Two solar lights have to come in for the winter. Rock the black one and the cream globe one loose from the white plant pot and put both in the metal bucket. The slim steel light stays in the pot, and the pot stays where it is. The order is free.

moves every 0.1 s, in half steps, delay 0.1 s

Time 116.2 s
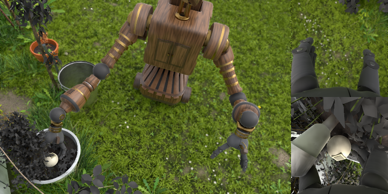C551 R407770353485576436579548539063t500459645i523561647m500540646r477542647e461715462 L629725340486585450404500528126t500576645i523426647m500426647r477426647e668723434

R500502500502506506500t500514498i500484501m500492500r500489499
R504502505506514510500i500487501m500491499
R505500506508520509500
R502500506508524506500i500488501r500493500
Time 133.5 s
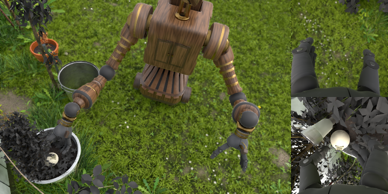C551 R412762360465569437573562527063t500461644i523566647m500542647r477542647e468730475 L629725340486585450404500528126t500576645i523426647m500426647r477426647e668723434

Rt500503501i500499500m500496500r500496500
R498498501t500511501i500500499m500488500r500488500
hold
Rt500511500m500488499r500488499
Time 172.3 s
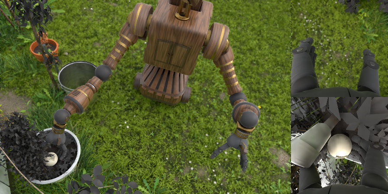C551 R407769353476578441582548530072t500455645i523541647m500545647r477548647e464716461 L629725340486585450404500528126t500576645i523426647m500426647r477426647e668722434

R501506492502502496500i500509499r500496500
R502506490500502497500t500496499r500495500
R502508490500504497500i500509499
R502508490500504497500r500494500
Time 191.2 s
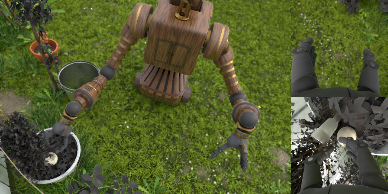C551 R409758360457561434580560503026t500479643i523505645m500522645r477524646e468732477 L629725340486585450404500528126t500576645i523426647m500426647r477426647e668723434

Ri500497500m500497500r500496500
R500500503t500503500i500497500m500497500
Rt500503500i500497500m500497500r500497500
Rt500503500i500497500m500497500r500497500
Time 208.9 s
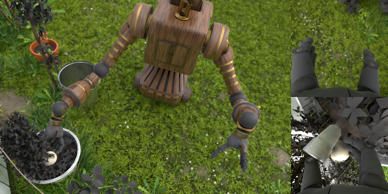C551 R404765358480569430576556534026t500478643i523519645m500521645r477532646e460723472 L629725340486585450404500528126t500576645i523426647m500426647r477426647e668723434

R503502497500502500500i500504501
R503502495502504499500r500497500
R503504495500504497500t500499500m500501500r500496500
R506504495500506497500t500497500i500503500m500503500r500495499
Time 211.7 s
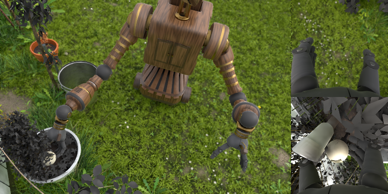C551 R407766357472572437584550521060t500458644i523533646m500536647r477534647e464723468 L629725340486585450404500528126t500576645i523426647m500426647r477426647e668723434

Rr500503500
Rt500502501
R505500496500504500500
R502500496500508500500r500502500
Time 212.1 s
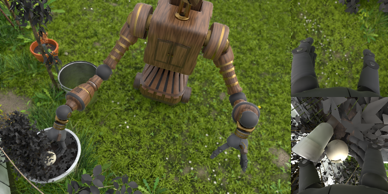C551 R407766356471572437584550520062t500458645i523534646m500537647r477536647e464723468 L629725340486585450404500528126t500576645i523426647m500426647r477426647e668723434

R502502496499510498500m500501500
R503502495499510498500t500502500
R505502496500508500500m500500499
hold
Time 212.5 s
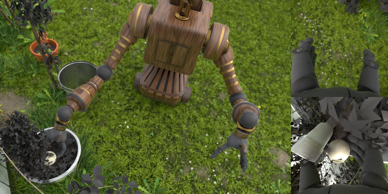C551 R407766356467572439585550514059t500460645i523534646m500537646r477537647e466724467 L629725340486585450404500528126t500576645i523426647m500426647r477426647e668723434

R503500497
Rt500500499r500500501
R502500499500500500500
R497500500501494502500m500500501r500499500
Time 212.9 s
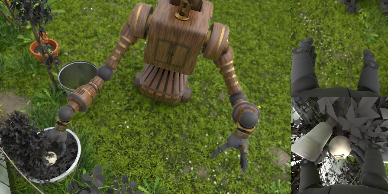C551 R407766356467572439585550514058t500461645i523534646m500537646r477537647e466724467 L629725340486585450404500528126t500576645i523426647m500426647r477426647e668723434

R491500502501488502500t500499500
R490500503501488502500t500498500
R491500502503488503500
R493500501503488503500r500497500
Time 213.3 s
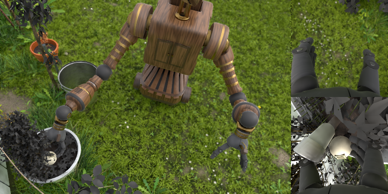C551 R405766357472573437583551523059t500461644i523534646m500538647r477538647e463722468 L629725340486585450404500528126t500576645i523426647m500426647r477426647e668723434

R496500501503490503500t500498500m500498500
R496500501503490503500t500498500
R494500500503490503500t500497501r500496500
R493500501503490503500m500498500
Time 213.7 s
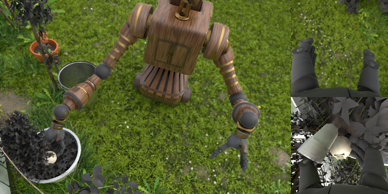C551 R405766357476574437580552531060t500460644i523534646m500537647r477537647e462721467 L629725340486585450404500528126t500576645i523426647m500426647r477426647e668723434

R494500502503492503500r500496500
R496500501
R497500500501498502500r500496500
hold
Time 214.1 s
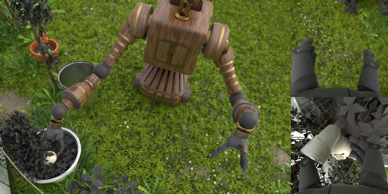C551 R404766357478574437578552535061t500458645i523534646m500537647r477537647e461720467 L629725340486585450404500528126t500576645i523426647m500426647r477426647e668723434

Rt500500499r500495500
Rt500499500i500502500m500500499r500497500
R497504497498502501500
R498508494t500496500i500504500m500502499r500499500
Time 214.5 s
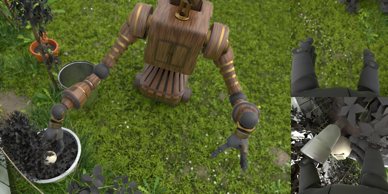C551 R404766357478574437577553535061t500459645i523534646m500537646r477537647e461720467 L629725340486585450404500528126t500576645i523426647m500426647r477426647e668723434

R498510494500502503500m500502500r500499500
R498510491498502504500t500495500i500505500m500503500r500501500
R498510491498502504500t500495500i500505500m500503501r500501500
R498510491498502504500t500494500i500505500m500503500r500501500
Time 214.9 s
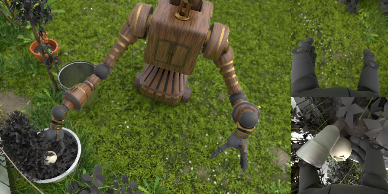C551 R404768356476573436577554534064t500458645i523539646m500540646r477540647e462720466 L629725340486585450404500528126t500576645i523426647m500426647r477426647e668723434

R498508491498502504500t500494500i500504500
R497510490498502504500t500493500i500503500m500502500
R496506493498500504500t500492500r500499500
hold
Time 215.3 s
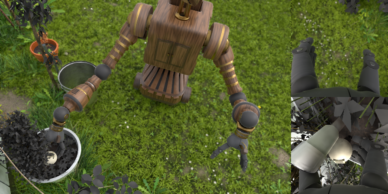C551 R404769355473572435575557532065t500459644i523542646m500542646r477542647e463720466 L629725340486585450404500528126t500576645i523426647m500426647r477426647e668723434

Rt500490501
hold
Rt500489501
R496502495t500488501r500498500
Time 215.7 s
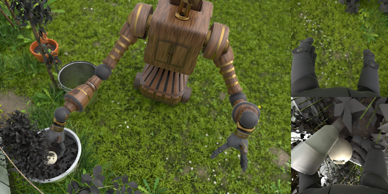C551 R404769355473571435575558532065t500459645i523542646m500542646r477542647e463721466 L629725340486585450404500528126t500576645i523426647m500426647r477426647e668723434

Rt500487501i500500501
R493502498503498500500t500486500
R490502501t500485500m500500501
R488502505504498499500
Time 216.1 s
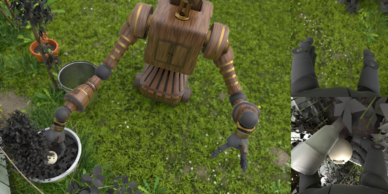C551 R405769355473571435575558533066t500459645i523542647m500542647r477542647e463721467 L629725340486585450404500528126t500576645i523426647m500426647r477426647e668723434

R485502507504498499500t500482499i500501499m500501500r500499500
R487502506t500481499i500502499r500499500
R488502505503500500500t500479498i500504499m500504499r500502500
R490502506t500477498
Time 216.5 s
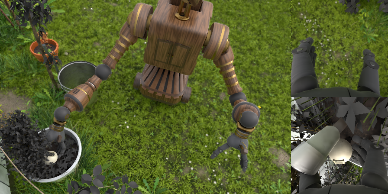C551 R405770356474572436573558535067t500458645i523543647m500543647r477542647e463721467 L629725340486585450404500528126t500576645i523426647m500426647r477426647e668723434

R491502505t500477498i500504500m500504500r500503500
R488500505502504499500t500477498i500504500
R487500503t500486499i500503500m500501500
Rt500495500i500499500m500498500r500499500
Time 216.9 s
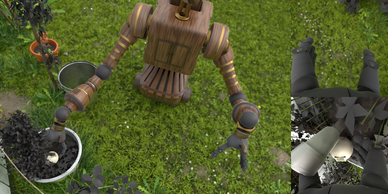C551 R405770356474572436573558536072t500456645i523544647m500546647r477544647e464722467 L629725340486585450404500528126t500576645i523426647m500426647r477426647e668723434

Rt500502500i500497500m500496500r500496500
Rt500508500i500494500m500493500r500494500
R495502504t500504500i500493500m500493500r500492500
R503502500t500499500i500496500m500495500r500493500
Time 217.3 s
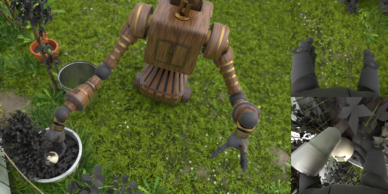C551 R404770356473573437573558535063t500462645i523540647m500543647r477545647e463722467 L629725340486585450404500528126t500576645i523426647m500426647r477426647e668723434

R506502498t500496500i500499500m500497500r500494500
Rt500495501i500502500m500499500r500496500
Rt500495501r500497500
R499500498t500495500i500503500m500500499r500498500
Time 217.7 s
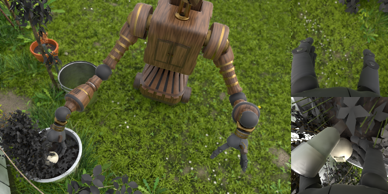C551 R405770356473573437574557535063t500460645i523537647m500541647r477542647e464722467 L629725340486585450404500528126t500576645i523426647m500426647r477426647e668723434

R500500500t500497500i500502500
R503498503499502496500t500502500i500499500m500498500r500495500
R502496506501504492500t500508499i500497499m500495500r500493499
R499496508t500512498i500495499m500494499r500492499
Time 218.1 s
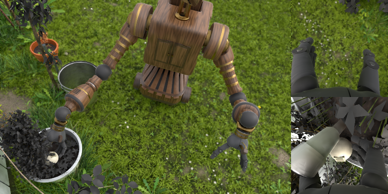C551 R406770357474574437576556534064t500458645i523537647m500540647r477541647e463722467 L629725340486585450404500528126t500576645i523426647m500426647r477426647e668723434

R496498511t500508498m500495499
R493500511t500507499i500494500m500492500r500491500
R492502509t500499500i500497500m500495500r500493500
R494502508t500495502i500500501m500499501r500495501
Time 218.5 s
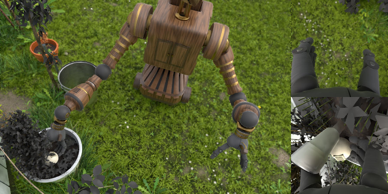C551 R406769358475574438576554535048t500468644i523531646m500533646r477537647e463722468 L629725340486585450404500528126t500576645i523426647m500426647r477426647e668723434

Rt500494501r500496500
Rm500501500
hold
Rt500499500r500496499
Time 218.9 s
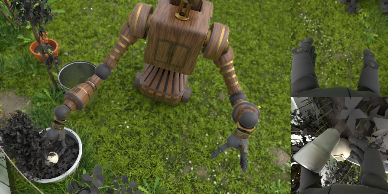C551 R406769358475575438576554535053t500463645i523532647m500534647r477538647e463722468 L629725340486585450404500528126t500576645i523426647m500426647r477426647e668723434

R497504505t500501500r500499500
R500504503499500498500t500499500i500501500m500501500r500501500
R503504500500500497500t500498500i500503500m500503500r500503500
R504504499t500499500i500501500m500501500r500501500
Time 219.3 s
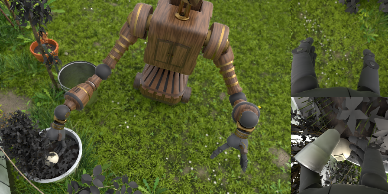C551 R406769358475575438576554535054t500463644i523532647m500534646r477539647e463722468 L629725340486585450404500528126t500576645i523426647m500426647r477426647e668723434

R506506498t500498500i500503500m500503500r500502500
R505506496500498497500t500496500i500505500m500504500r500504500
R503508495502496499500t500491500i500513499m500509500r500509499
R503508495502496499500t500490500i500514499r500509499
